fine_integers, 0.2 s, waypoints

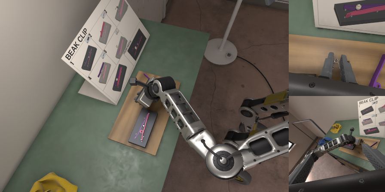R 362 66 418, 36 85 -39, 79 -50 -35, 110. L 590 336 30, 55 5 -83, 10 -100 0, 16. Camera 305 629 797, 31 -36 -88, -83 -55 -6
36163,6636,41817,-19606,-7992,-10019,11000,59029,33587,2960,-29783,-1448,-9066,1575

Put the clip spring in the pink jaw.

36165,6637,41813,-19607,-7991,-10017,11000,59026,33570,2977,-29785,-1453,-9067,12
